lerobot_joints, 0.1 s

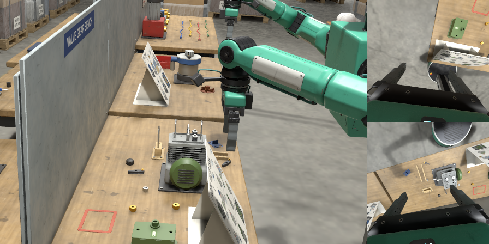R joints 87 82 -60 111 -80 115 -143, 442 -488 539, 0 0 -100, 9 100 0, 110. L joints 110 71 -99 114 -80 96 -137, 500 383 465, 1 0 -100, 0 -100 0, 110. Torso joints 781. Base. Camera 629 1610 933, -1 -94 -34, -100 -1 6
{"right_j1.pos": 87.2, "right_j2.pos": 82.1, "right_j3.pos": -60.1, "right_j4.pos": 111.2, "right_j5.pos": -80.2, "right_j6.pos": 115.0, "right_j7.pos": -143.4, "right_grip.pos": 100, "left_j1.pos": 110.0, "left_j2.pos": 70.8, "left_j3.pos": -99.0, "left_j4.pos": 113.9, "left_j5.pos": -80.3, "left_j6.pos": 95.8, "left_j7.pos": -136.9, "left_grip.pos": 100, "t1.pos": 781.2, "forward.pos": 0.0, "left.pos": 0.0, "turn_left.pos": 0.0}

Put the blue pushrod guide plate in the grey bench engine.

{"right_j1.pos": 87.0, "right_j2.pos": 82.1, "right_j3.pos": -60.2, "right_j4.pos": 110.7, "right_j5.pos": -80.4, "right_j6.pos": 114.8, "right_j7.pos": -144.0, "right_grip.pos": 100, "left_j1.pos": 109.9, "left_j2.pos": 70.2, "left_j3.pos": -99.0, "left_j4.pos": 113.6, "left_j5.pos": -80.2, "left_j6.pos": 95.8, "left_j7.pos": -136.6, "left_grip.pos": 100, "t1.pos": 781.3, "forward.pos": 3.9, "left.pos": -7.0, "turn_left.pos": -0.9}
